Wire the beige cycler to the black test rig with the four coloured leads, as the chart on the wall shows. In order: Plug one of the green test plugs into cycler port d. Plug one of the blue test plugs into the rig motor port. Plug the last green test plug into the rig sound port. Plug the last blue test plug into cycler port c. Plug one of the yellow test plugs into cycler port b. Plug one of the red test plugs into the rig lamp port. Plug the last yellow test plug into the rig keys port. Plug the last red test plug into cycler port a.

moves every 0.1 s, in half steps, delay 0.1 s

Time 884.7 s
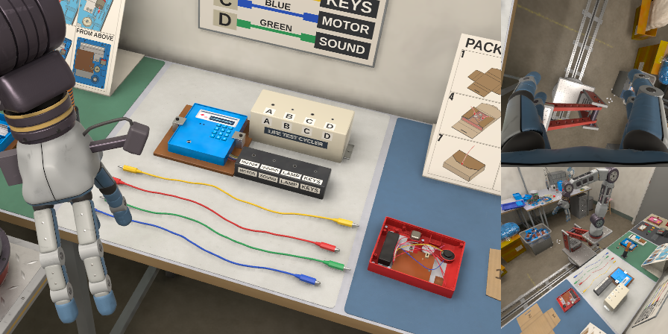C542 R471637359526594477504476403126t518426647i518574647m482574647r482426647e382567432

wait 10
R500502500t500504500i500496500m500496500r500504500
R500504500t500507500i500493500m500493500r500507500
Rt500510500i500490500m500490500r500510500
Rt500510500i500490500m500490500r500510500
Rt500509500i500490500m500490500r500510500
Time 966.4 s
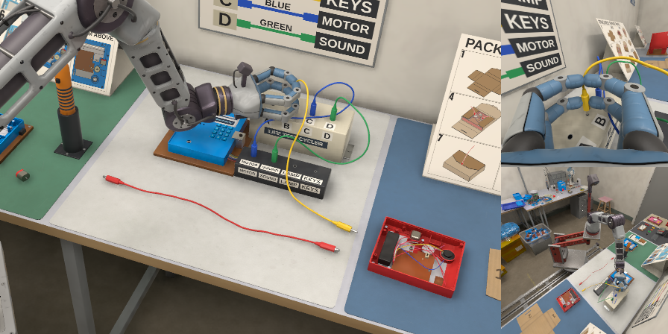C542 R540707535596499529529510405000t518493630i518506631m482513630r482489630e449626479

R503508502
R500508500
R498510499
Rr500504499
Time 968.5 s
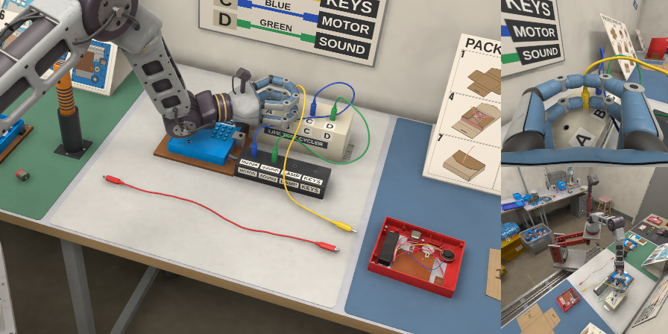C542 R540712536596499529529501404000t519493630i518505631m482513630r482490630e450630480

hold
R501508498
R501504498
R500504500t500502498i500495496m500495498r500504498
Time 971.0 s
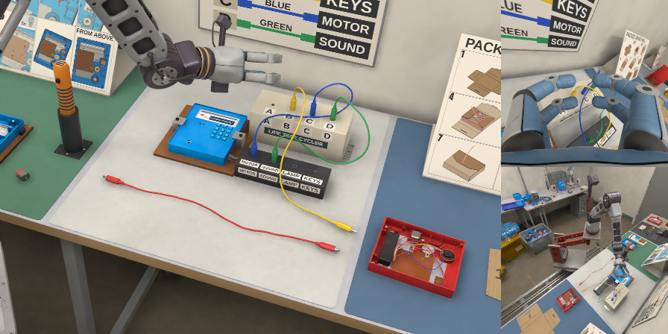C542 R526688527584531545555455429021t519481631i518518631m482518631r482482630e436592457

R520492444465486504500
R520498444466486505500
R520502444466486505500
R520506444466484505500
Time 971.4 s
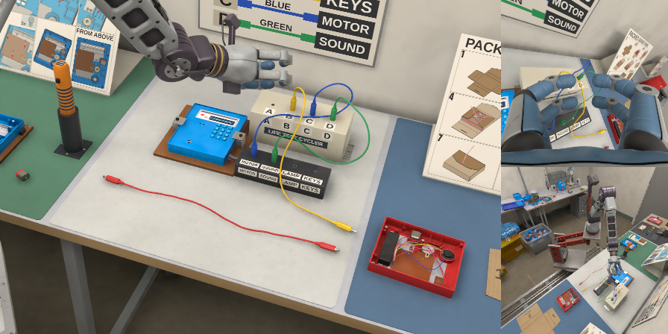C542 R529685516578544544562441448021t519481631i518518631m482518631r482482630e435585447

R522508445466482505500
R522512445466482505500
R521514447466482505500
R520514449468482506500
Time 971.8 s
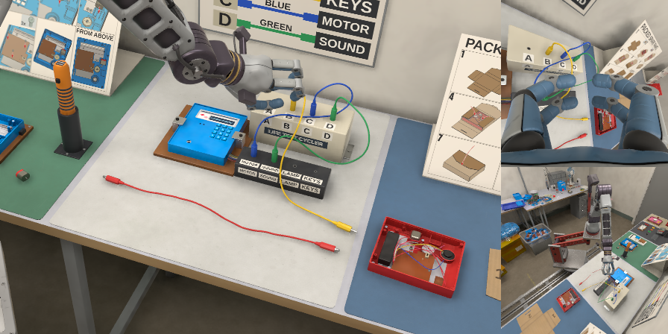C542 R533687504571557540569433472021t519481631i518518631m482518631r482482630e436583440

R519518450469480509500
R519520450469478509500
R520522449470478507500
R519524450471478508500
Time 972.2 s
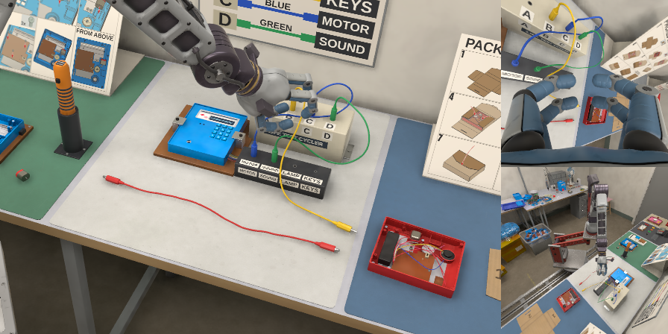C542 R537691493562570536575434499021t519482631i518518631m482518631r482482630e439583435

R519528453472478511500
R518530455474476512500
R514532457475474510500
R515532460475474510500
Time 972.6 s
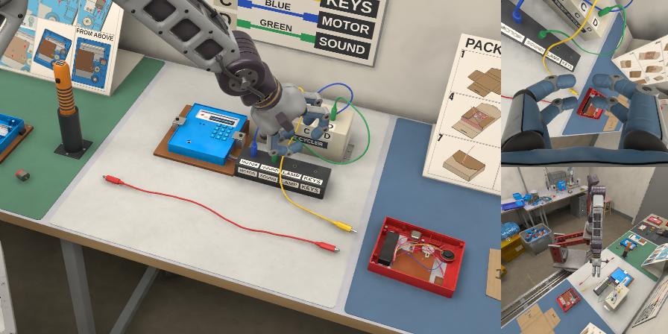C542 R541697483552580529577441524021t519482631i518518631m482518631r482482630e444585432

R514536462474474512500
R513538463476474513500
R514538466478472513500
R513538468480472514500
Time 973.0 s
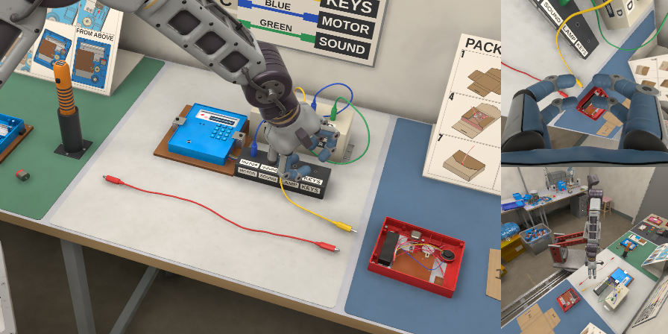C542 R543706474538590522574456551021t519482631i518518631m482518631r482482630e453590431

R512540470479472515500
R512540470479472515500
R512542472482470515500
R511540474483470516500
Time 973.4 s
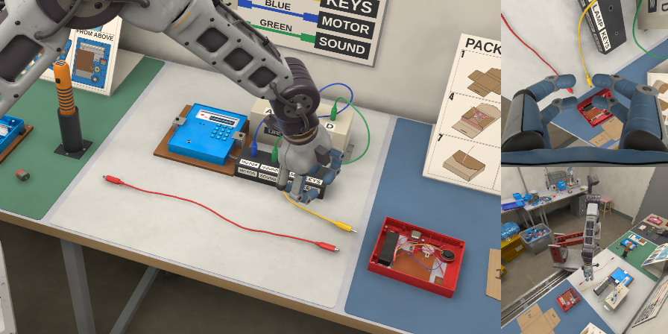C542 R545713468526595516566471569021t519482631i518518631m482518631r482482630e459596431

R512542472483470516500
R511542471483470516500
R509542473485470517500
R509542473485472517500
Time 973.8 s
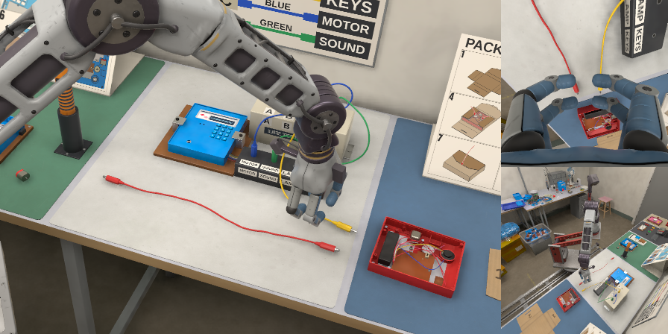C542 R547722462512599508552487585021t519482631i518518631m482518631r482482630e467605431

R510538476489478514500
R507530481492486509500
R505518489495492504500
R503510495
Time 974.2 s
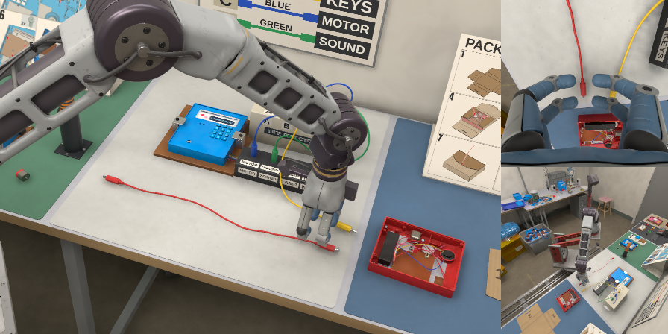C542 R548730456501600501538499592021t519482631i518518631m482518631r482482630e473613431

hold
R500500500500500500500
hold
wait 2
R499522502500498500500
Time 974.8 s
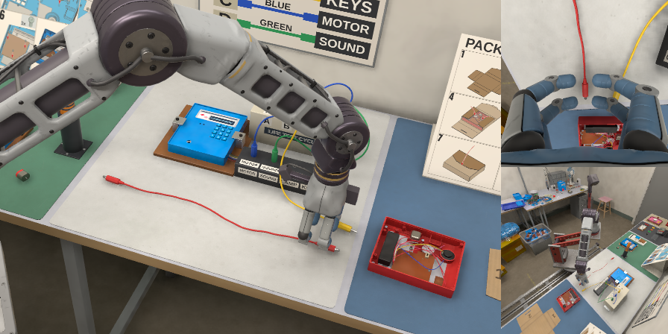C542 R549731456500600500537500593021t519482631i518518631m482518631r482482630e474615432

R499540502
R499546502
R500532500
R500524500
